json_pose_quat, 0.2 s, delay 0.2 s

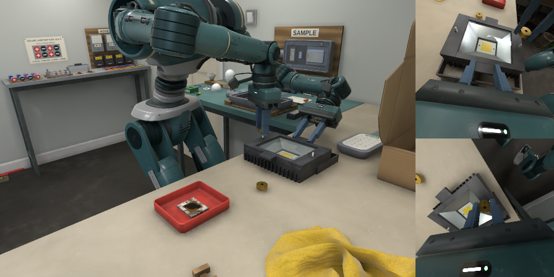R 378 -75 86, 1 -1 -100, -80 60 -1, 24. L 475 1 51, -19 -80 -57, -97 23 0, 39. Base. Camera 727 -794 375, -56 74 -37, 80 59 -3
{"right": {"position": [0.378, -0.075, 0.086], "rotation": [0.001, 0.448, -0.894, 0.008], "gripper": 0.024}, "left": {"position": [0.475, 0.001, 0.051], "rotation": [0.363, 0.549, -0.695, 0.289], "gripper": 0.039}, "base": [0.000, 0.000, 0.000]}

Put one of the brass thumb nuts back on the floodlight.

{"right": {"position": [0.379, -0.052, 0.087], "rotation": [0.000, 0.553, -0.833, 0.008], "gripper": 0.000}, "left": {"position": [0.475, 0.001, 0.050], "rotation": [0.364, 0.549, -0.694, 0.290], "gripper": 0.000}}
